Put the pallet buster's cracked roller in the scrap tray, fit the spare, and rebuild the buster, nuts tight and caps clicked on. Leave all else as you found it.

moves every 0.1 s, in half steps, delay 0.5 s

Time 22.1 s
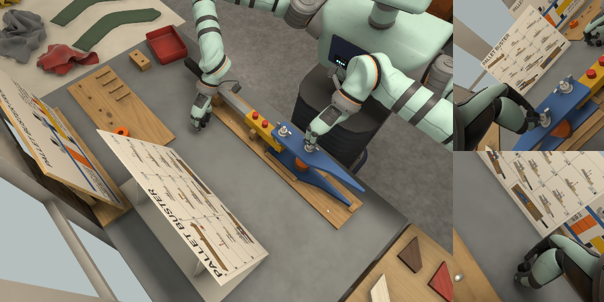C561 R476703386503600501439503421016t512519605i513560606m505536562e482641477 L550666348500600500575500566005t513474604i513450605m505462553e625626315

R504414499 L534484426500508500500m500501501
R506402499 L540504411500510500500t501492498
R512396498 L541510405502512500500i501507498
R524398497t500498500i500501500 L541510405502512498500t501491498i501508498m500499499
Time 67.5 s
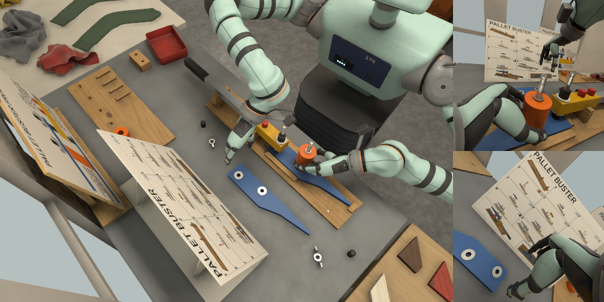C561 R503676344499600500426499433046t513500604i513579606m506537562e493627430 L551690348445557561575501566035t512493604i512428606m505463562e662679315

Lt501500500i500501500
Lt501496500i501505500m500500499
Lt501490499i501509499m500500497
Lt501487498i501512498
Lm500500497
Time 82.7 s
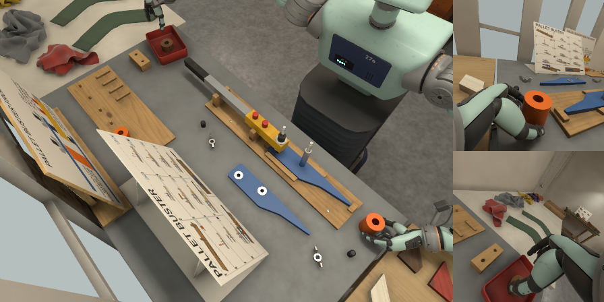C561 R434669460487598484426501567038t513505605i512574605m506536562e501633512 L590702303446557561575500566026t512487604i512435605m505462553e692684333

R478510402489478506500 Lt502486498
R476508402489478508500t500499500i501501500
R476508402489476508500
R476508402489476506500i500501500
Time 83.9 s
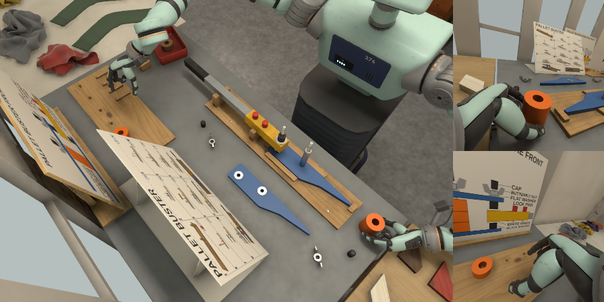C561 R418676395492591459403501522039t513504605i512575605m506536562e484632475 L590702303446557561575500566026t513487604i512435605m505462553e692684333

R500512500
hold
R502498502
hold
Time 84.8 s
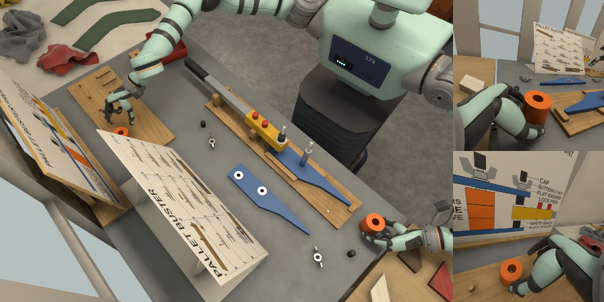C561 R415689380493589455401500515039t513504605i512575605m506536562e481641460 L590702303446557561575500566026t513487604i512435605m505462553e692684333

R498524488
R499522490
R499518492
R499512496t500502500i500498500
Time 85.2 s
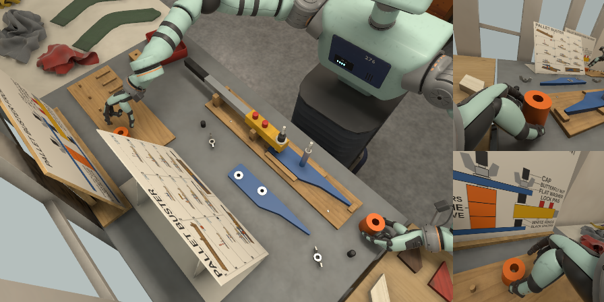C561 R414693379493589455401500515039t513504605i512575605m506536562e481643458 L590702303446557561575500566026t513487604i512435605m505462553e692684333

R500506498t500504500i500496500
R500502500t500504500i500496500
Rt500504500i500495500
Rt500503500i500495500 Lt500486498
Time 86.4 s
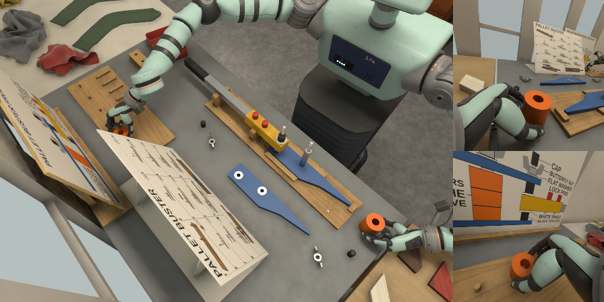C561 R413700375493589455401500515028t513510605i512566605m506536562e481647453 L590702303446557561575500566026t512487604i512435605m505462553e692684333

Rt501516498i501484497m500500497
hold
R503496504m500500497
hold
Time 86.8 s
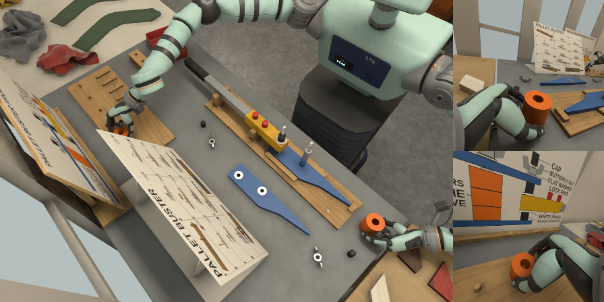C561 R413700375493589455401500515026t513512604i513564605m506537560e481647453 L590702303446557561575500566026t512487604i512435605m505462553e692684333

hold
Rm500500498
hold
hold
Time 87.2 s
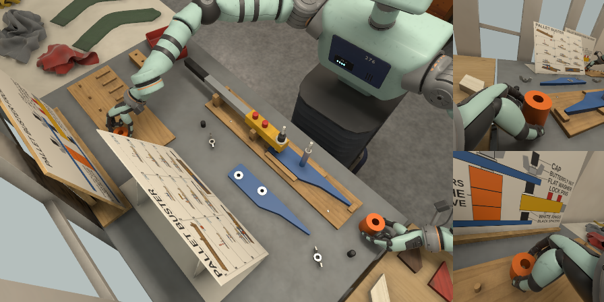C561 R413700375493589455401500515025t512512604i513564605m506537557e481647453 L590702303446557561575500566026t512487604i512435605m505462553e692684333

R503486504t502516498m500501499
R503474504
R502460502e503482493
R502446502e505472493
R503428504e506470497
R507412503
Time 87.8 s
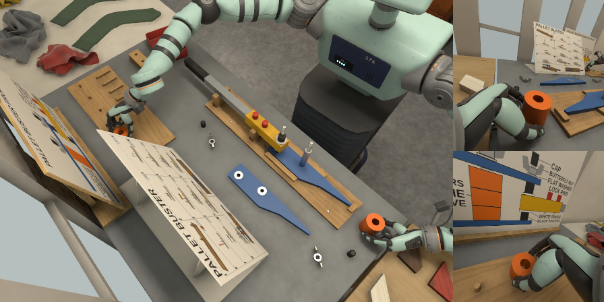C561 R413699375493589455401500515025t512512604i513564605m506537554e481647453 L590702303446557561575500566026t512487604i512435605m505462553e692684333

R522406499500498500500
R542410494500496500500
R567434490500492500500
R591462485500490500500
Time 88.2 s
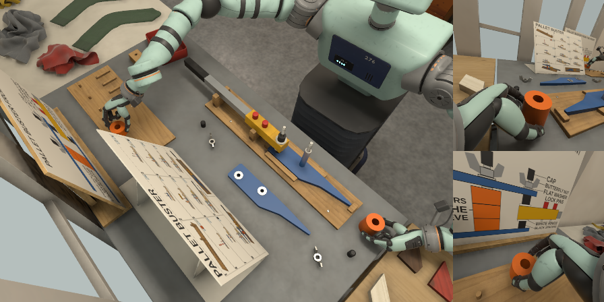C561 R413687375493589455401500515026t513512605i513564605m506538553e481640454 L590702303446557561575500566026t512487604i512435605m505462553e692684333

R601478484500488500500
R605486483500488500500
R607488483502488498500
R604488481502488498500
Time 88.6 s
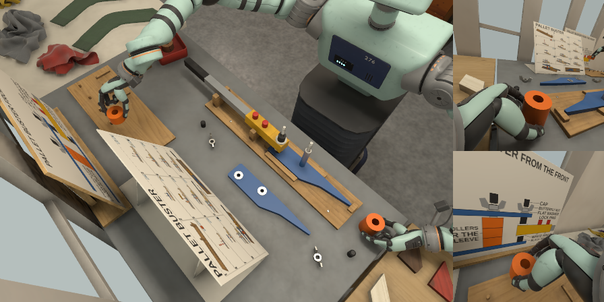C561 R422670374494589455401500512026t513512605i513564605m506538553e483631458 L590702303446557561575500566026t512487604i512435605m505462553e692684333

R604488481500488498500 Lt502486498
R607488483500488498500
R607488483500486498500
R606490481500486498500
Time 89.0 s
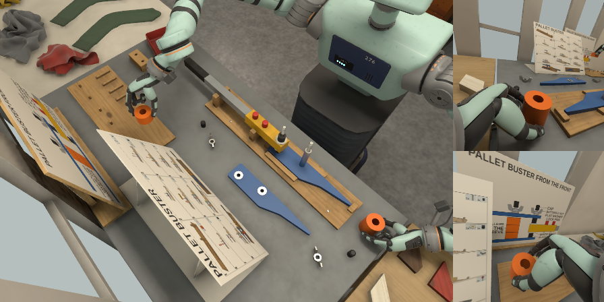C561 R442666370497589454400499505026t513512605i513564605m506538553e485627462 L590702303446557561575500566026t512487604i512435605m505462553e692684333

R604490481502488500500
R604488481502488500500e515474464
R605488483500488498500
R605486483500488498500
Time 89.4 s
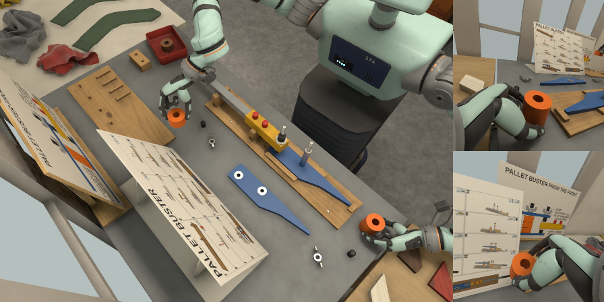C561 R465664365501589454400499496026t513512605i513564605m506538553e486623462 L590702303446557561575500566026t512487604i512435605m505462553e692684333

R605488483500488498500
R603488483500488498500
R603486483500488500500
R603486483500488500500
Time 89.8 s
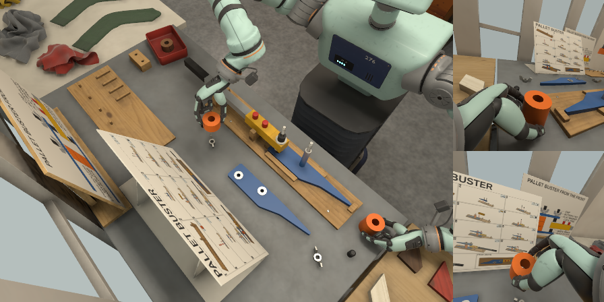C561 R488662361505589455401499487026t513512605i513564605m506538553e489618457 L590702303446557561575500566026t512487604i512435605m505462553e692684333

R603486483500488498500
R603488483500488498500
R599488484500488498500
R589488485500488500500
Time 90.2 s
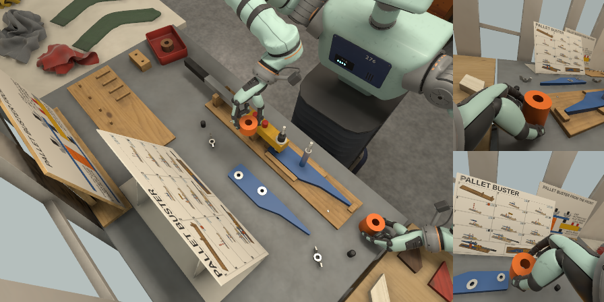C561 R512660356509589456402499478026t513512605i513564605m506538553e493613447 L590702303446557561575500566026t512487604i512435605m505462553e692684333

R573496490500490500500
R554506494500494498500
R530518498
R512526500
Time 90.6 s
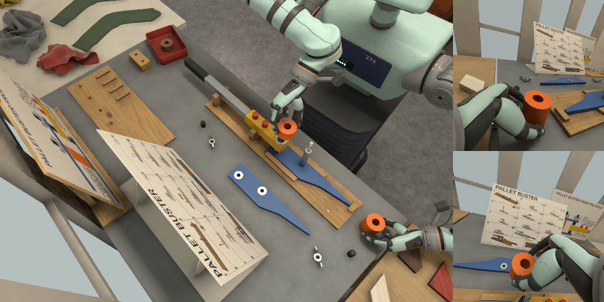C561 R535658352513589457405499469026t513512605i513564605m506538553e502608435 L590702303446557561575500566026t512487604i512435605m505462553e692684333

R503530504
R499532504
R499536504500498500500
R500536502
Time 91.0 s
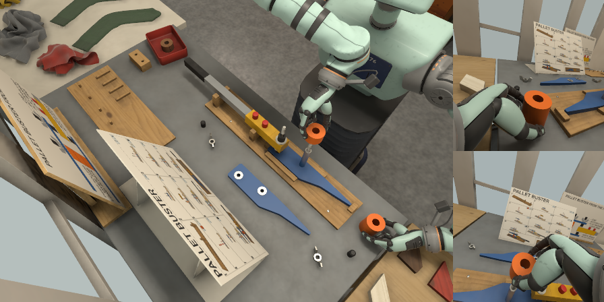C561 R550658349516589458407500464026t513512605i513564605m506538553e510606425 L590702303445557561575500566026t512487604i512435605m505462553e692684333

R500530502
R501522504
R501510504
hold
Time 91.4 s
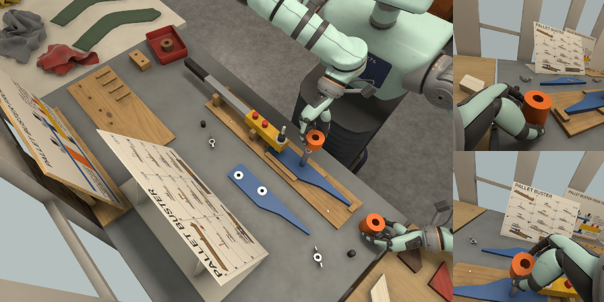C561 R550668349517589458407500463026t513512605i513564605m506538553e510610421 L590702303446557561575500566026t512487604i512435605m505462553e692684333

hold
hold
hold
R499498504
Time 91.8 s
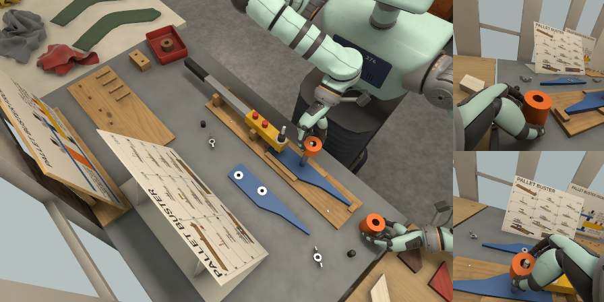C561 R551673349517589458407500463026t513512605i513564605m506538553e509613419 L590702303445557561575500566026t512487604i512435605m505462553e692684333

R497498505
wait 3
R500498502
R498502502
R499504504
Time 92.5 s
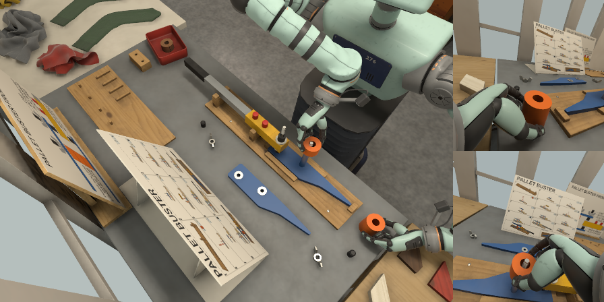C561 R550673349517589458407500463026t513512605i513564605m506538553e509613419 L590702303445557561575500566026t512487604i512435605m505462553e692684333

R499504504
R496502503
hold
R500498502
hold
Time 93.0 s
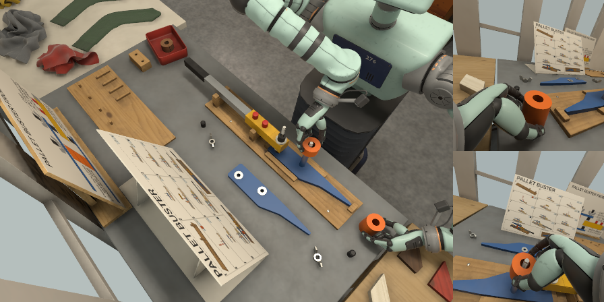C561 R550674349517589458407500463026t513512605i513564605m506538553e509613419 L590702303445557561575500566026t512487604i512435605m505462553e692684333

R502498502
hold
R501498504
R501498506
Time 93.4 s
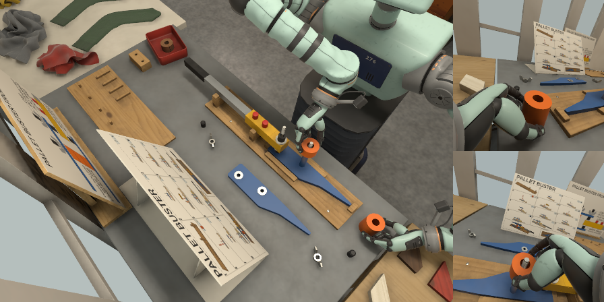C561 R550675349517589458407500463026t513512605i513564605m506538553e509614419 L590702303445557561575500566026t512487604i512435605m505462553e692684333

R499498506
hold
R499498504
hold
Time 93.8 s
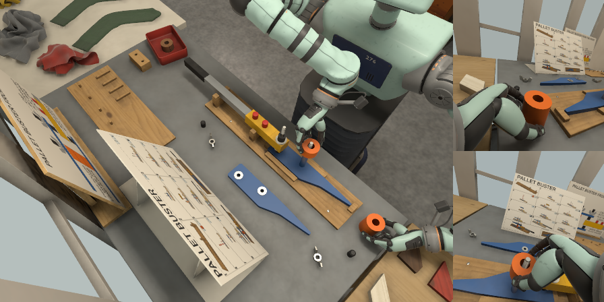C561 R550675348517589458407500463026t513512605i513564605m506538553e509614419 L590702303445557561575500566026t512487604i512435605m505462553e692684333

R498498502
hold
R500498502
R502500502
hold
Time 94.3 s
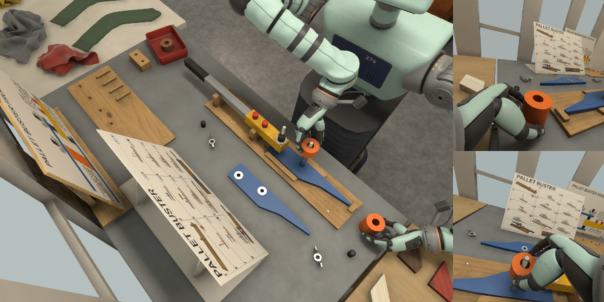C561 R550675349517589458407500463026t513513605i513564605m506538553e509614419 L590702303445557561575500566026t512487604i512435605m505462553e692684333

R501500504
R501500504
hold
hold
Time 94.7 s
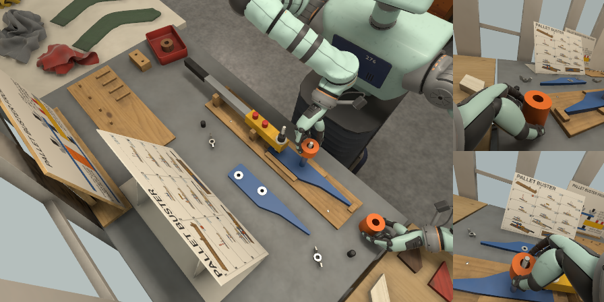C561 R550676349517589458407500463026t513513605i513564605m506538553e509614419 L590702303445557561575500566026t512487604i512435605m505462553e692684333

R499508504
R499520504
R500528502
R500534502
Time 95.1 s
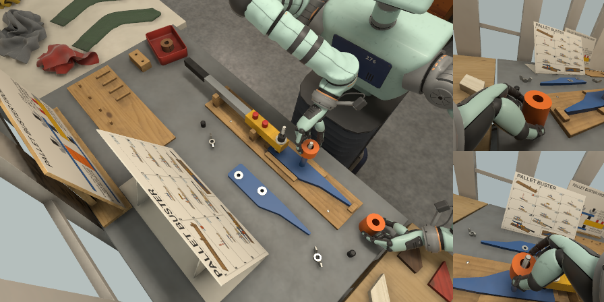C561 R550676349517589458407500463026t513513605i513564605m506538553e509614418 L590702303445557561575500566026t512487604i512435605m505462553e692684333

R501538504
R501536504
R498536502
R500534502
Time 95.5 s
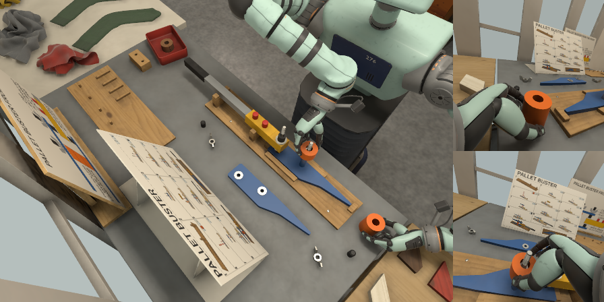C561 R550680349517589458407500463026t513513605i513564605m506538553e509616418 L590702303445557561575500566026t512487604i512435605m505462553e692684333

R501526504
R501518504
R501512504
R498508502t500512498i501488498
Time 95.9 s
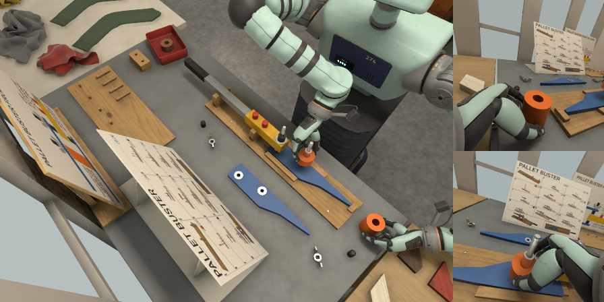C561 R550689349517589458407500463026t513513605i513564605m506538553e509620414 L590702303445557561575500566026t512487604i512435605m505462553e692684333

R498504502t500504500i500496500 Lt500486498
Rt500499500i500501500
Rt500499500i500501500
Rt500498500i500501500
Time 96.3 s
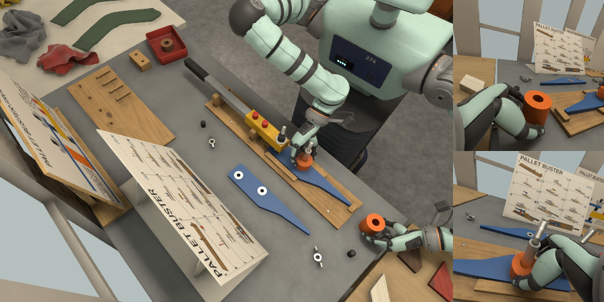C561 R550695349517589458407500463026t513513605i513564605m506538553e509624412 L590702303445557561575500566026t512487604i512435605m505462553e692684333

Rt500498500i500502500
Rt500495500i500506500m500500501
Rt500493500i500509500m500499505
Rm500500505
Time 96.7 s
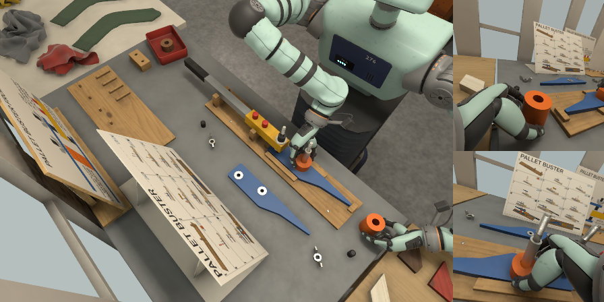C561 R550696349517589458407500463028t513511605i512565605m506538553e509625411 L590702303445557561575500566026t512487604i512435605m505462553e692684333

Rt500497500m500500505
R501494504m500500505 L500492502
R501486504 L500484502
R500470502 L501472504
R500452502 L501460504
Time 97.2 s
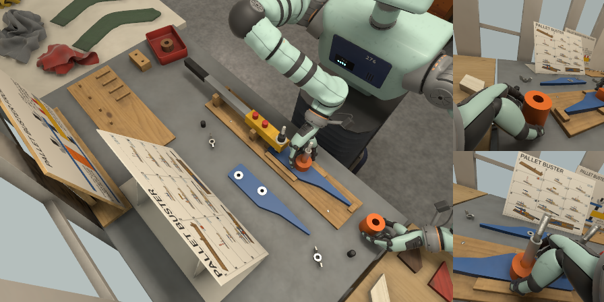C561 R550696349517589458407500463037t513505605i512573606m506537556e509625411 L590702303445557561575500566026t511487604i512435605m505462553e692684333

R501440504 L501446504
R501434504 L501430504
R501430504 L497416507
R498428502 L490406514
